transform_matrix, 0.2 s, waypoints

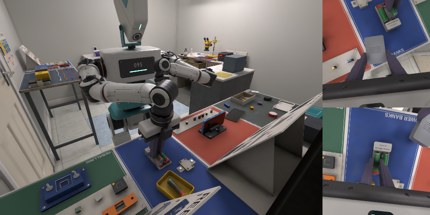R 568 -109 46, -20 -3 -98, -13 99 0, 17. L 425 -5 62, 35 -20 -92, -17 -97 14, 55. Base. Camera 939 -284 457, -78 41 -48, 48 88 -1
right matrix: -0.972 -0.129 -0.195 0.568 -0.126 0.992 -0.029 -0.109 0.198 -0.004 -0.980 0.046; gripper: 0.017
left matrix: 0.921 -0.170 0.349 0.425 -0.106 -0.975 -0.196 -0.005 0.374 0.144 -0.916 0.062; gripper: 0.055
base: 0.000 0.000 0.000

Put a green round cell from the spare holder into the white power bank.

right matrix: -0.972 -0.129 -0.195 0.568 -0.126 0.992 -0.027 -0.109 0.197 -0.002 -0.980 0.046; gripper: 0.000
left matrix: 0.925 -0.162 0.345 0.425 -0.098 -0.976 -0.194 -0.006 0.368 0.145 -0.918 0.061; gripper: 0.046
base: -0.001 0.000 0.000
